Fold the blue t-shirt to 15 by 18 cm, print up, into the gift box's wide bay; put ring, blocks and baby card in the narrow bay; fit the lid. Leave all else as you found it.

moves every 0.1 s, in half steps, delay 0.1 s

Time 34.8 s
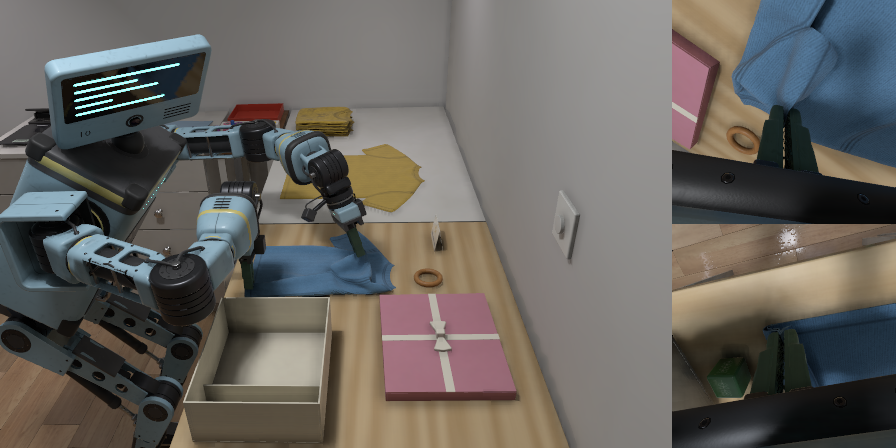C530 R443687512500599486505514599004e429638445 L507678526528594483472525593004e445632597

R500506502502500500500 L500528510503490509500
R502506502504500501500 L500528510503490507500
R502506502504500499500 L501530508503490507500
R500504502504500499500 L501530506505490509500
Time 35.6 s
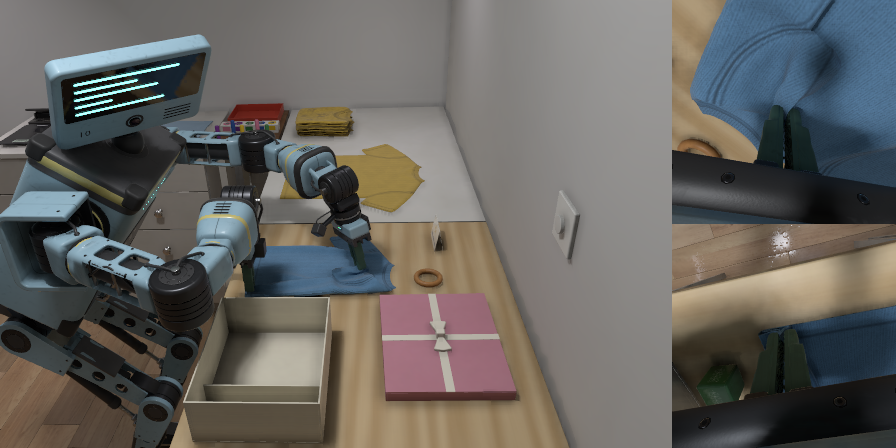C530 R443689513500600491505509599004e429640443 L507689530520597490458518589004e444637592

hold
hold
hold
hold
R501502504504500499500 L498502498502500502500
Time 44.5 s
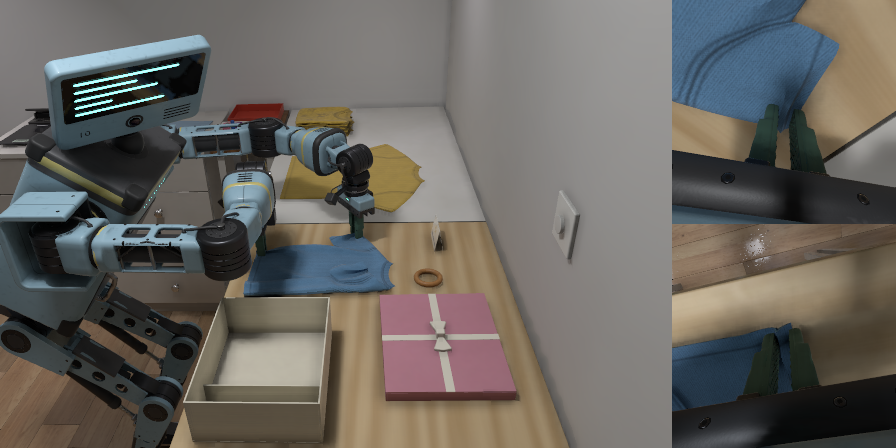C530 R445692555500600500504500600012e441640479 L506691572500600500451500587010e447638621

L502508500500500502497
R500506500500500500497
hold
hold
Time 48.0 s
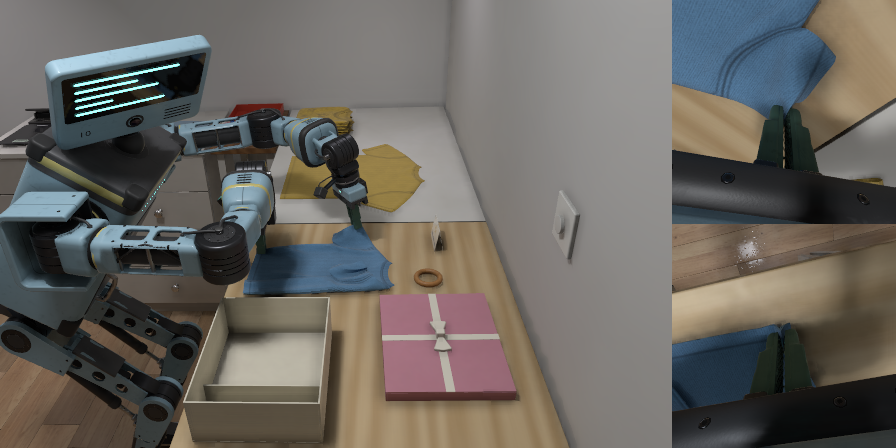C530 R445689554501600505504495600004e441640475 L507681568520598500461508592004e446632628

R501492496508500499500 L500472480503514484500
R501492494508500499500 L500476478505514485500
R499494494510500500500 L500478476505516485500
R499494492510500500500 L499480471505518485500
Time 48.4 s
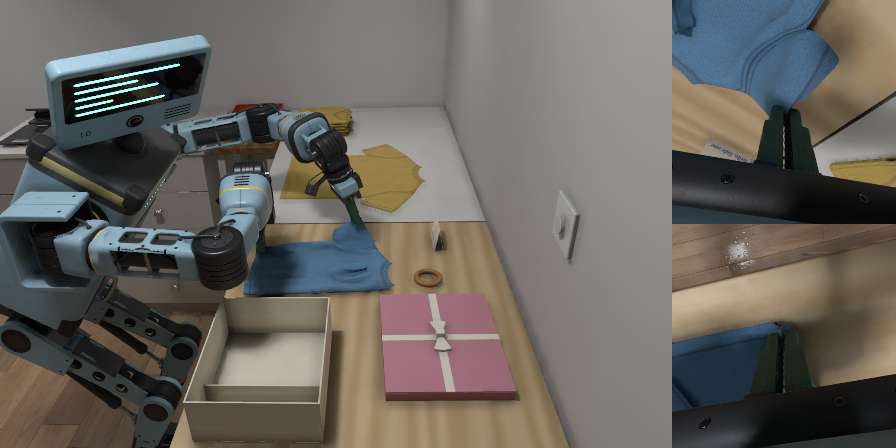C530 R445688553501599511504489599004e440641470 L507675563532595500472510596004e445629627

R499494492512500500500 L497480469506518487500
R499494492512500500500 L498480465508518487500
R500494490512502500500 L499482461508520487500
R500494490514500500500 L499486461508522487500
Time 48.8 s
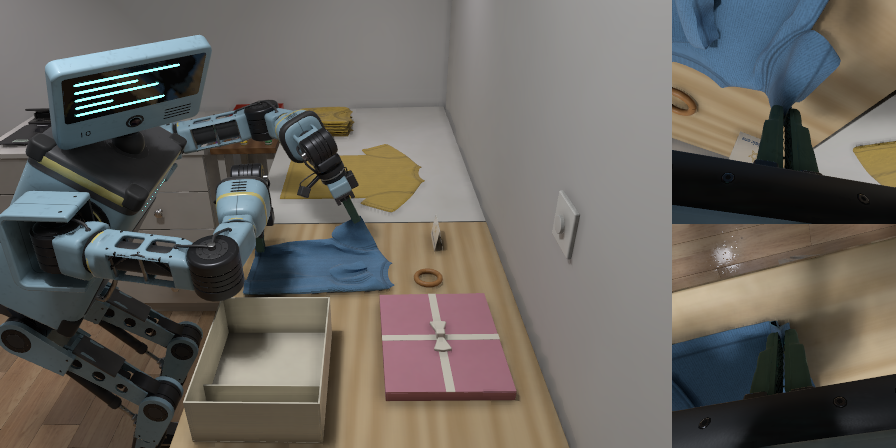C530 R445686551501598520504480598004e438643464 L506671556541591500487507599004e446626623

R500496490514500499500 L499488461510522492500
R498498489514500499500 L498492463509520494500
R500498490514500500504 L498496463509518497500
R500498490512500500500 L498502463508518499500
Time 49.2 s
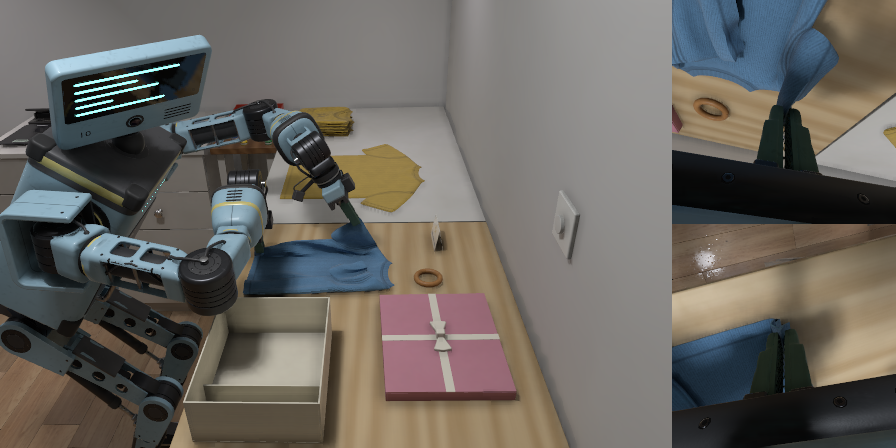C530 R445685549502595530504470595004e435646456 L506669548547588499502500600004e446625617

R500502490512500500500 L497506461510520500500
R500502490514500499500 L496510463510520500500
R500502488514500499500 L498512463510520500500
R498502487514500500500 L498514463510520500500
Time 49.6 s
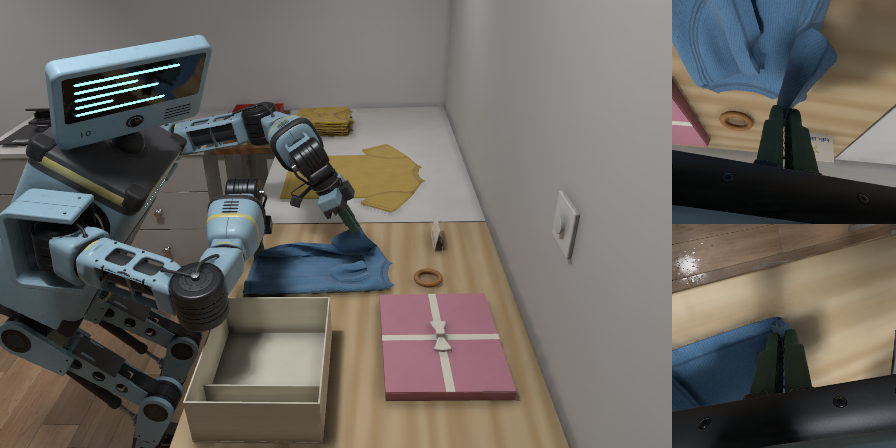C530 R445686547502592540504460592004e432650450 L506670540546589499517493598004e446625609

R500504490512500500500 L498516463510518500500
R499504492512500500500 L498516465510518502500
R500504490510500500500 L499518469508518501500
R500506490510500500500 L501520472508516501500
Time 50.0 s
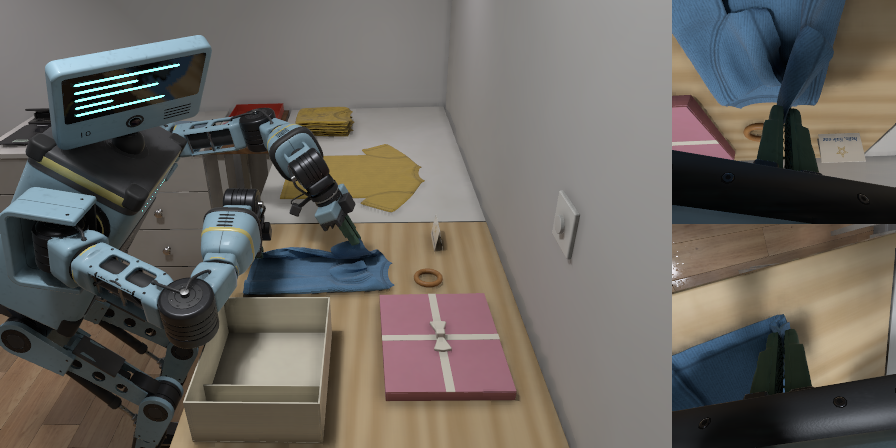C530 R445686545502588548504452588004e428653444 L505674532545589499530486594004e445627601

R499506492510500500500 L500524476508516501500
R499506492508500499500 L498526475508516503500
R499506494506500499500e487502481 L500528480505514505500
R499508492506500499500 L500532480505514505500
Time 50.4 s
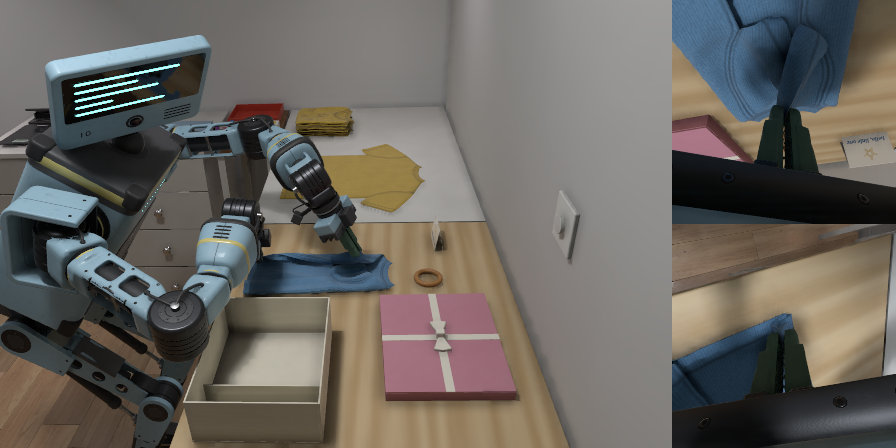C530 R445687543503584554504446584004e424655440 L505679527543590498542481589004e445630595

R499508492506500499500 L499536482507512505500
R499510494506500501500 L497536483507512507500
R499508496 L498530487505510507500
R501506496502500500500 L501522492503506505500
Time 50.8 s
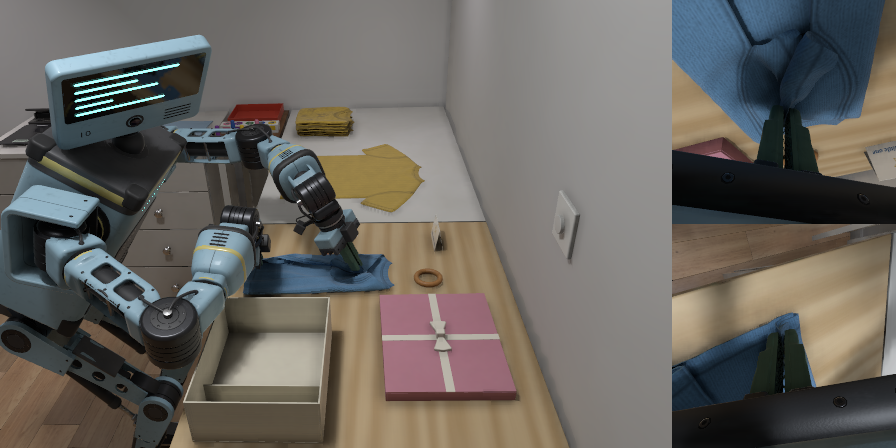C530 R445689541503582557504443582004e422657437 L505686523539592499551480584004e443634589

L500510498
hold
L500502500
R500502500
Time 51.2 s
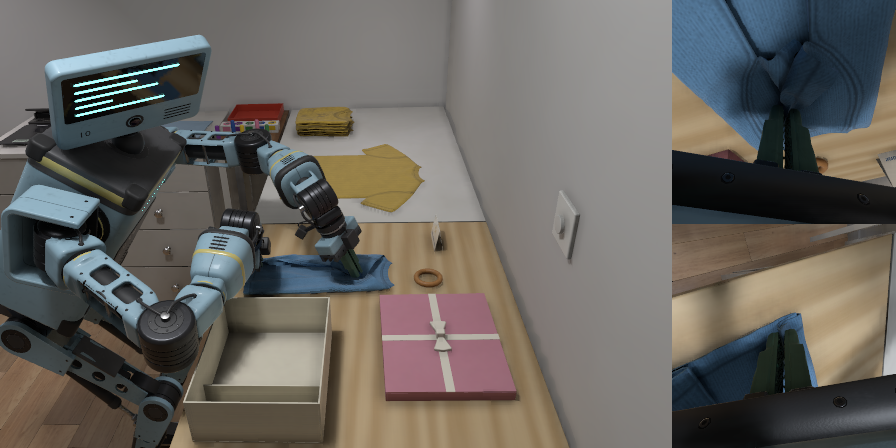C530 R445690541503582557504442582004e421657437 L505688522537593499552480583004e443635588

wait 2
R500500500 L501502506
R500498500 L500502510500502502500
R500496502 L501500514
L502500513500500502500
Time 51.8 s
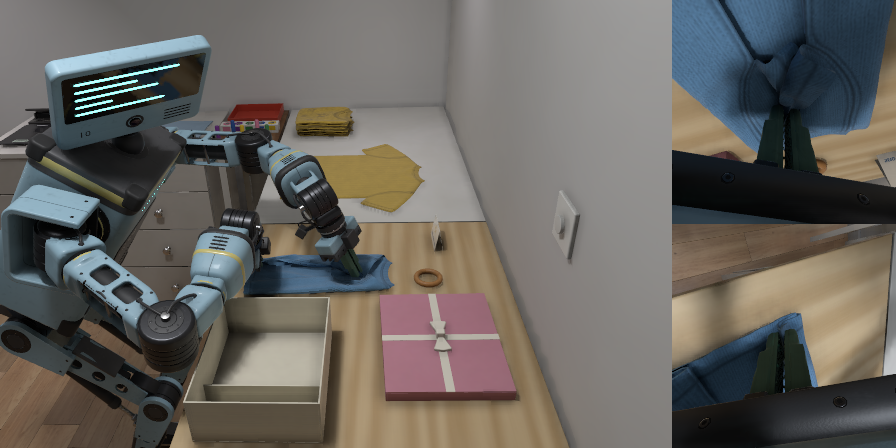C530 R445689541503582557504443582004e422657437 L505688524537593499553480583004e444635590

L501500508500500502500
hold
hold
hold
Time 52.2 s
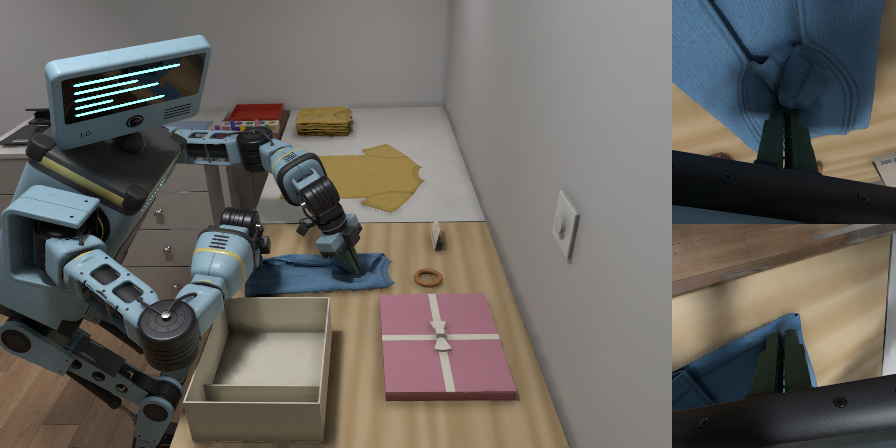C530 R445689541503582557504443582004e422657437 L505688525536593498553481583004e444635591

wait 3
R500496500498500500520 L500498498500500502522
R498492498496500499500 L498496498
R498490498496498499500 L498494498500500502500
R500490498496498501500 L500494500502500502500
L500496500
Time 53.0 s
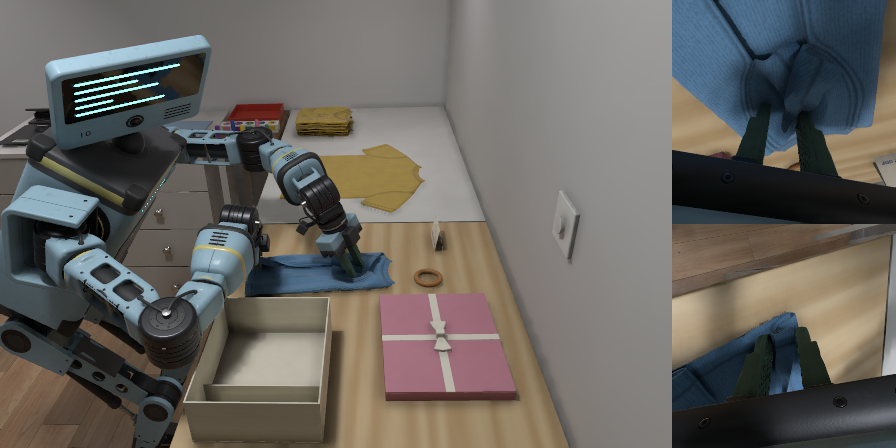C530 R444688541502583555503445583024e423655438 L505688525534594498553482583026e444634590

R500498500498500500500 L500498498
hold
hold
hold
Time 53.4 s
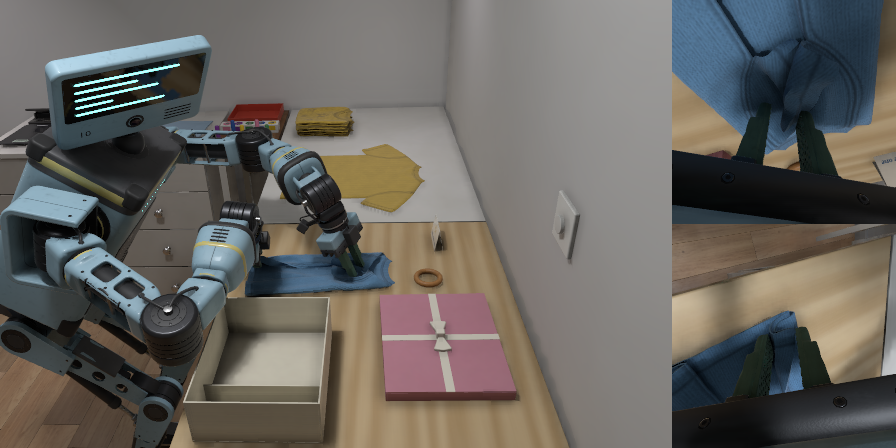C530 R445687541502584554503446584024e423655438 L505687525534594499553482582026e444634590

hold
R501490494494500501500 L500486498498498502500
R500480488487502502500 L499470496
R499470484484502501500 L497456495499496504500
R500466480482500501500 L496452497499494506500
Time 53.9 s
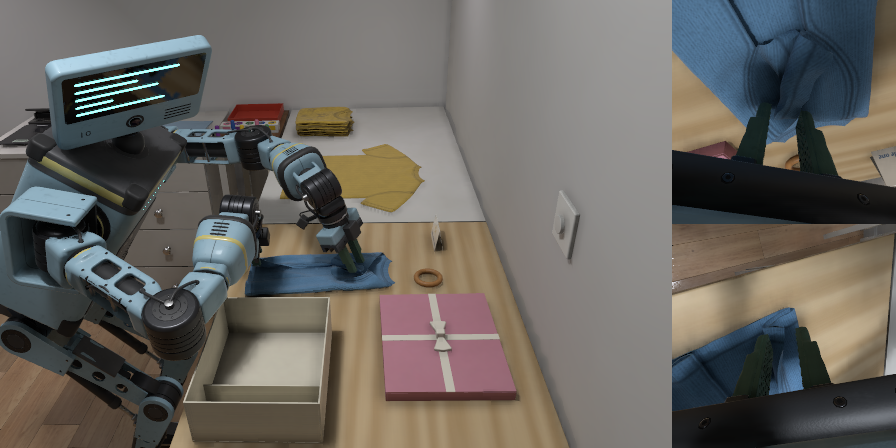C530 R444683538502588548504452588024e425650439 L505682524532595499552483584026e443631588

R500464478482498499500 L498456502497492506500
R500466478484498497500 L499464506495490505500
R500468476486496498500 L498470514495488507500
R499470473488494498500 L495472519493488507500
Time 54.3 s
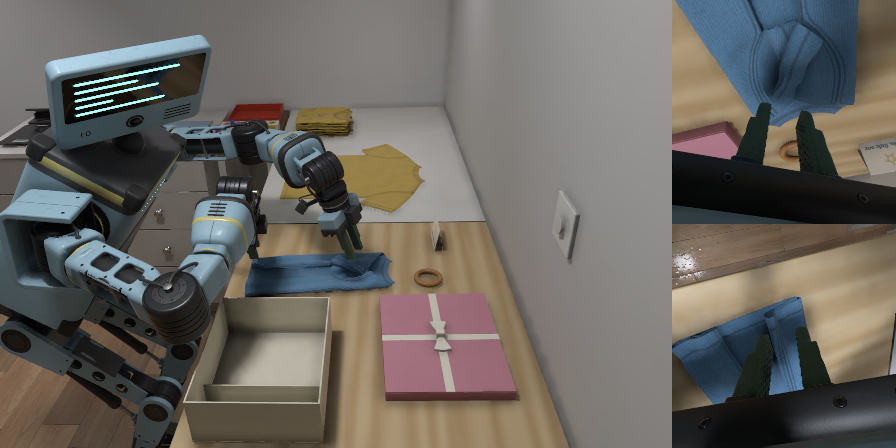C530 R444676533503593537502463593024e427643440 L504673525528596498547488588026e442627588

R499472473488492498500 L493474529493486505500
R496472475488490498500 L493476537491482506500
R496472475488488498500 L492478543489480506500
R497474473491486496500 L491480549489478506500
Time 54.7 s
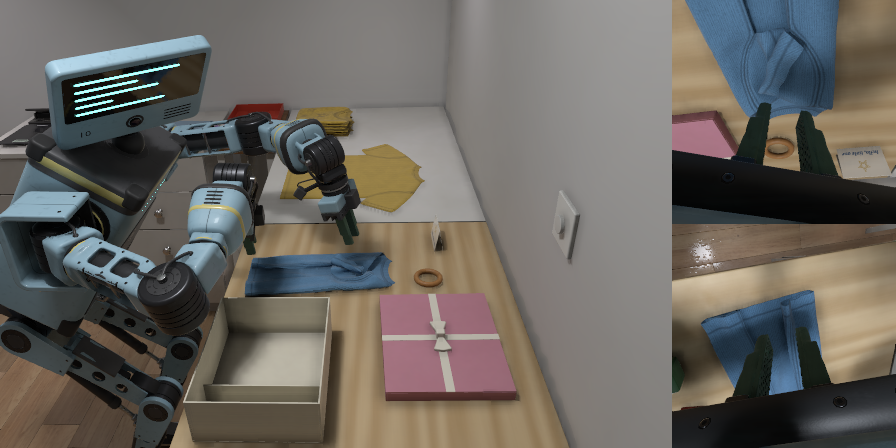C530 R444670528502596529494471596024e426638440 L502668533525597494536496593026e445625599

R497476473492482497500 L492482555488476508500
R495478471494480497500 L491484561486476508500
R495480471495480495500e487486483 L490490569486474508500
R495482473497480495500e486486485 L487494571486472508500
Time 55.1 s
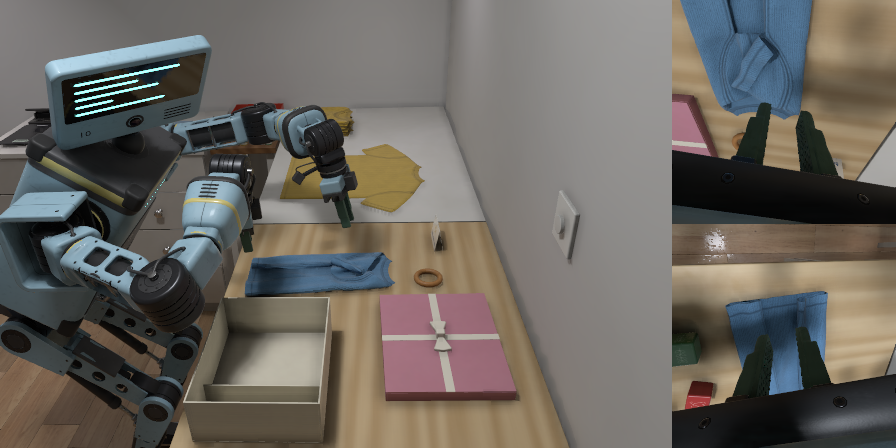C530 R443665521502597525480476595024e424635437 L500664546521597489517507598026e446624615

R496488479498482498500e488494486 L489496559487476506500
R497494483498488498500 L495498542491484505500
R499496492500494498500 L498500522495492503500
hold
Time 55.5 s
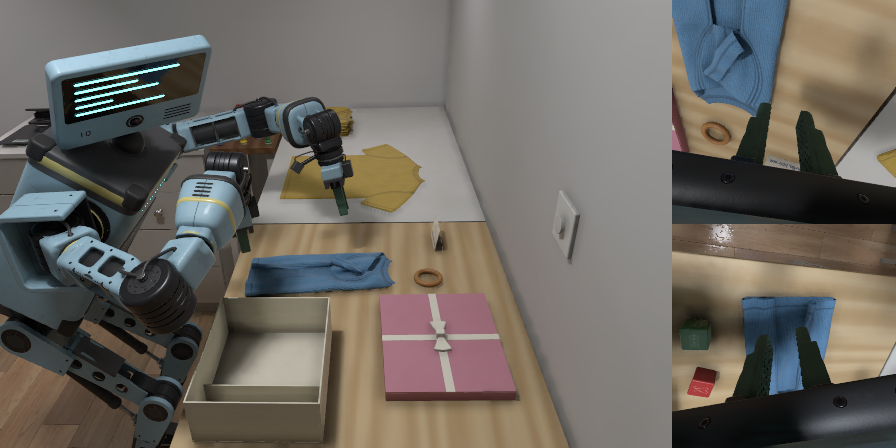C530 R442663518501597524470477593024e422634434 L499664556520597485504515599026e445626627

R500500500
hold
R500502500498498500505
R500504500496490497500
R502506502496482497500
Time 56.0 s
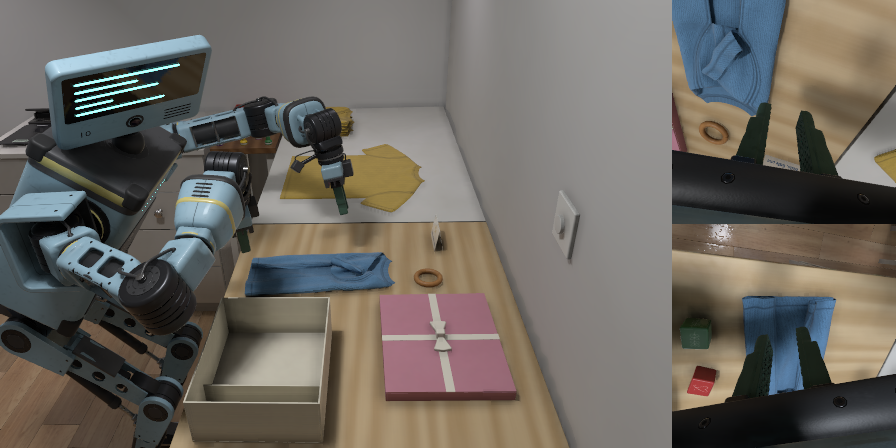C530 R442663518501597524469478592029e422634435 L499664556520597485504515599026e445626627

R503510507495474495500
R503514509491468492500
R503518509491464492500
R505520509491464494500
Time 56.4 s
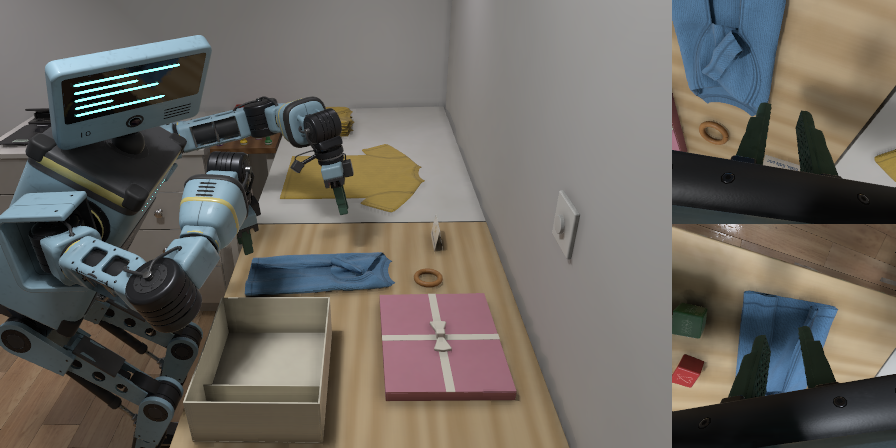C530 R443665519501598519449484585029e425635438 L499664556520597485504515599026e445626627

R505522509491464494500
R503522509493462495500
R503524509493462495500
R505526509493464495500
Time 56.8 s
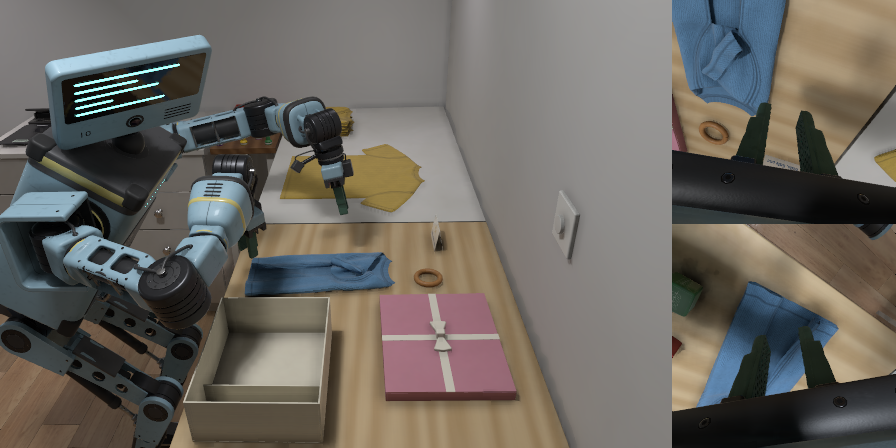C530 R443670521500599514427491568029e428638442 L499664556520597485504515599026e445626627

R502526511492464497500e511506516
R502526511492464497500e511502518
R504526511492464497500
R504528511492464499500
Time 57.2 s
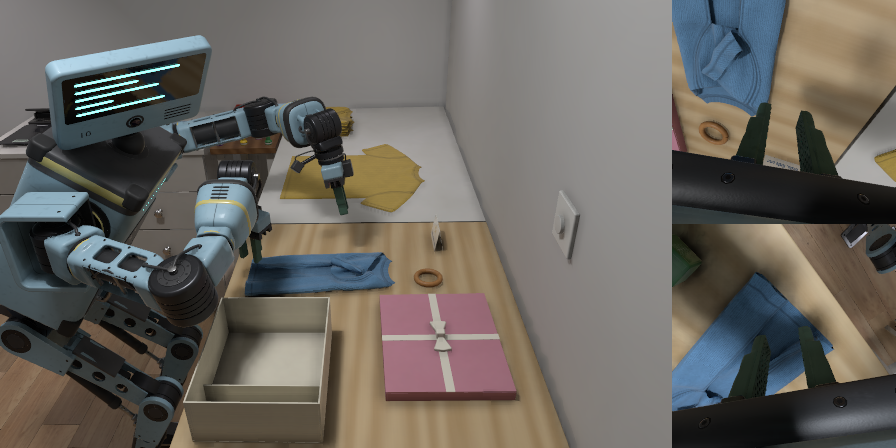C530 R444676523500600508411497545029e430639446 L499664556520597485504515599026e445626627

R502532511494462499500
R502534511494462499500
R502536513494464499500
R502538513494464499500
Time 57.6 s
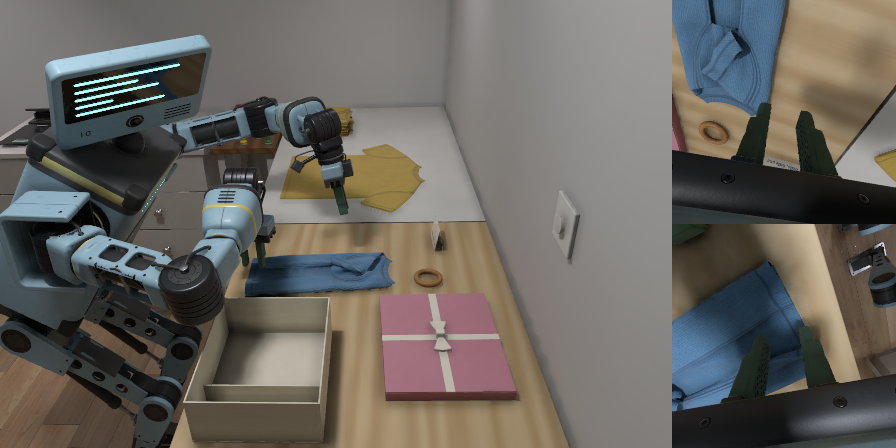C530 R445683526499600503402499519029e433643450 L499664556520597485504515599026e445626627

R502532511494472499500
R503522507496480499500
hold
R500502500
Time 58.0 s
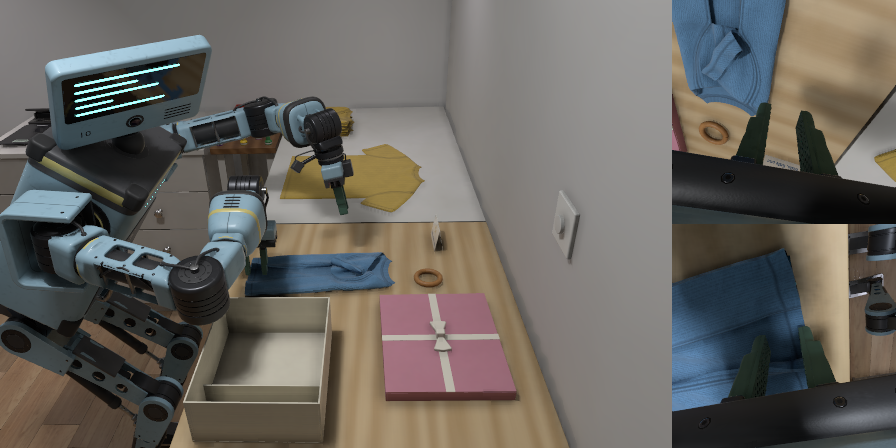C530 R445689528499600499400499500029e434645453 L499664556520597485504515599026e445626627

hold
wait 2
R500502500
R500506502
R500508502
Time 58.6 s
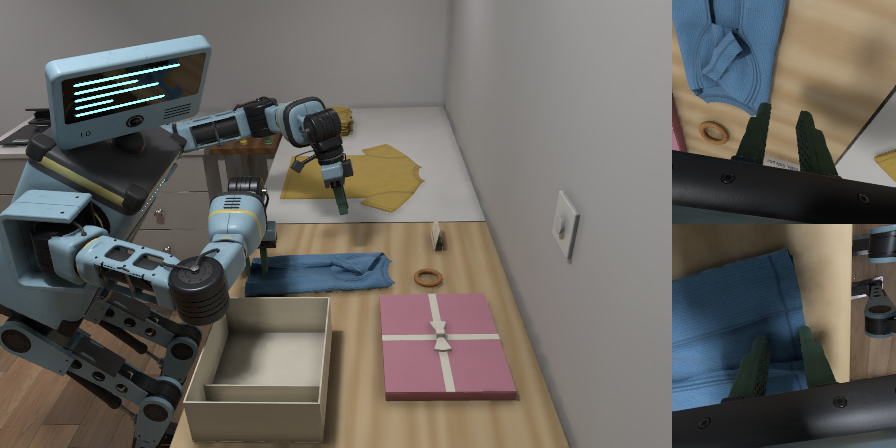C530 R445689528500600500400500500029e434645453 L499664556520597485504515599026e445626627

R500506500
R500506500
R500508500
R500508502
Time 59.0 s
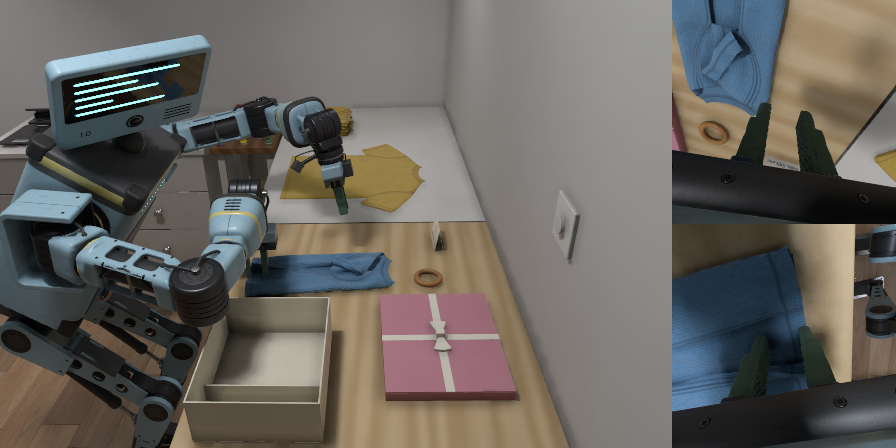C530 R445691528500600500400500500029e434646453 L499664556520597485504515599026e445626627

R500508502
R502508502500500498500
R500500500500500500500
hold
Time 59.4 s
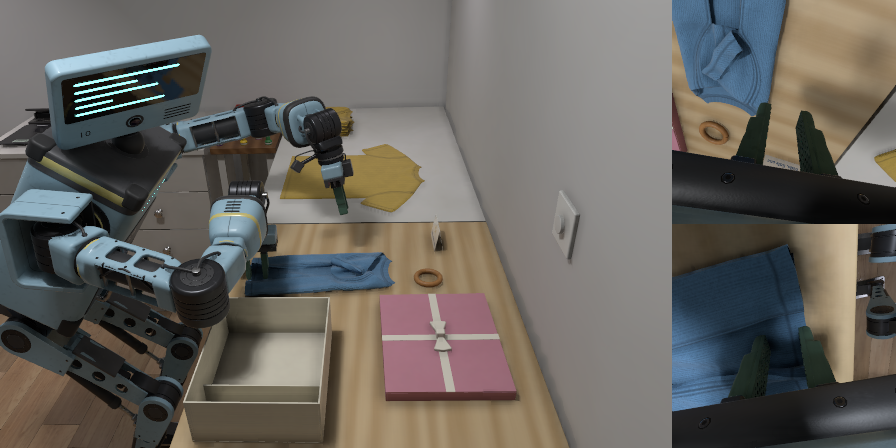C530 R445692528500600500400500500029e434647453 L499664556520597485504515599026e445626627

hold
hold
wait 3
R500502500500500498500
R500504500
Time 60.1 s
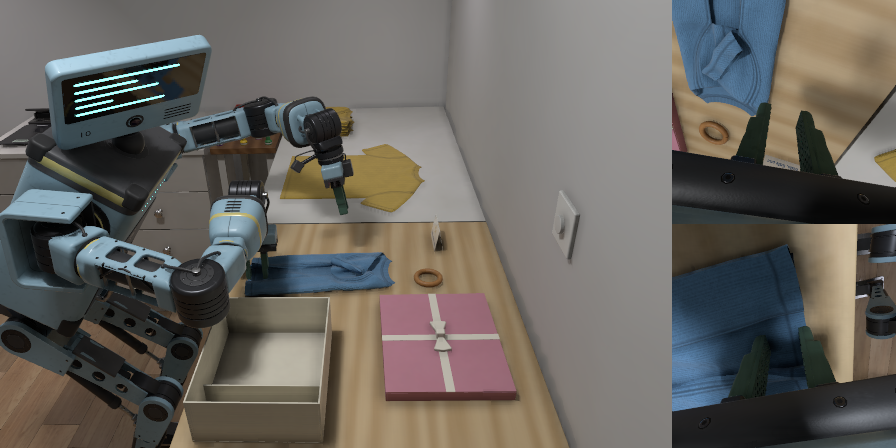C530 R445691528500600500400500500029e434647453 L499664556520597485504515599026e445626627

hold
R500506500
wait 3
R500506500502500500497
hold
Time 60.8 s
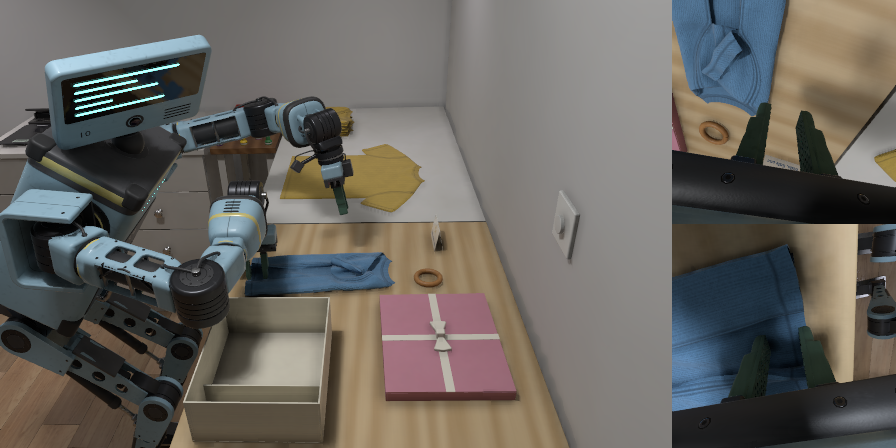C530 R445692528500600500400500500026e433647453 L499664556520597485504515599026e445626627

R502506500500500500497
hold
R502504500500500500497
hold
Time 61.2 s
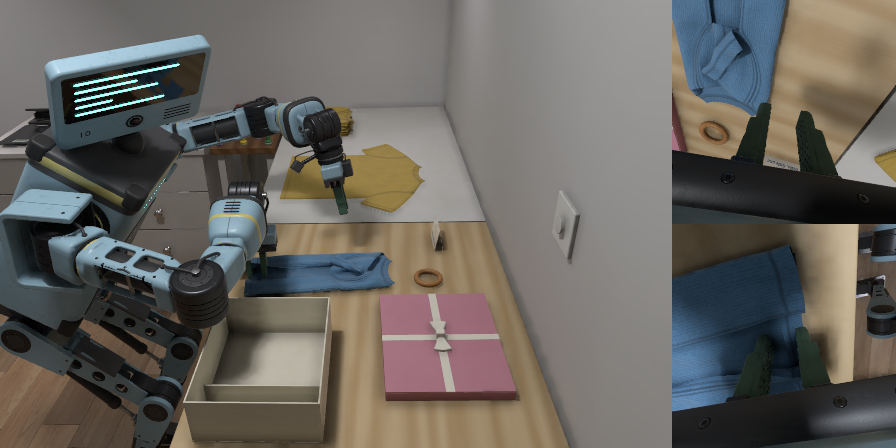C530 R445692528500600500400500500021e433647453 L499664556520597485504515599026e445626627

R500506498500500500497
hold
R500506500500500500497
hold
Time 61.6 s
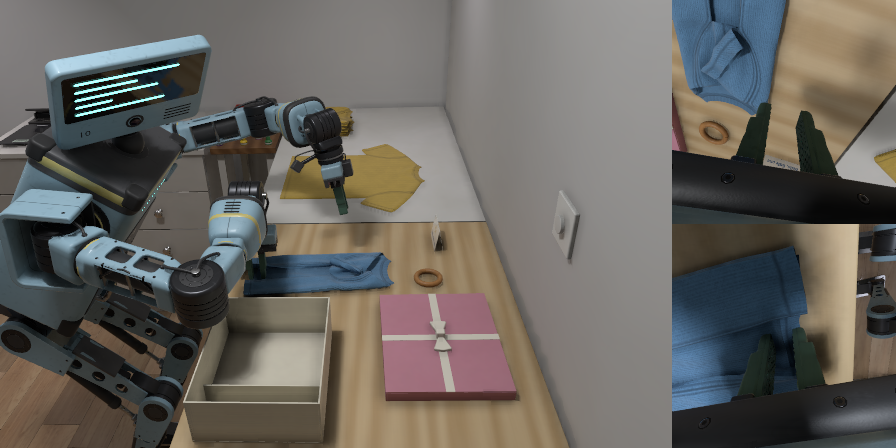C530 R445692528500600500400500500016e433647453 L499664556520597485504515599026e445626627

R500506500500500500497
hold
R500506498500500500497
hold
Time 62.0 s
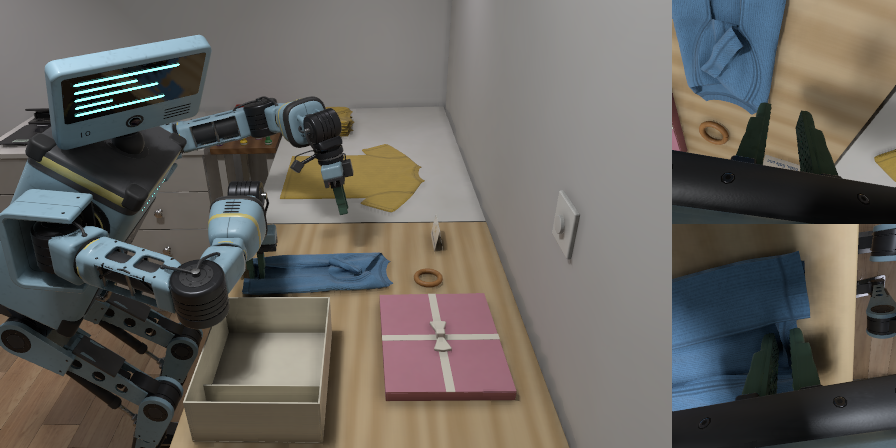C530 R445692528500600500400500499011e433647453 L499664556520597485504515599026e445626627

R502506500500500500497
hold
R500504500500500500497
hold
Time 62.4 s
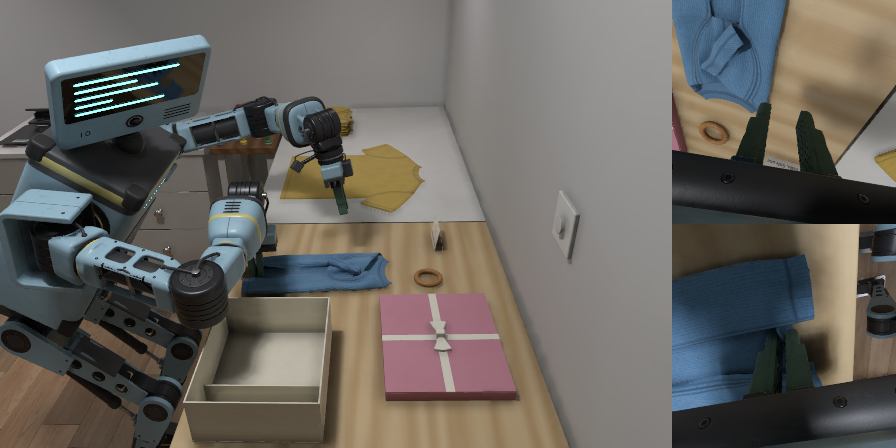C530 R445692528500600500400500499003e433647453 L499664556520597485504515599026e445626627

R500506498
hold
hold
R500506500500500502508
hold
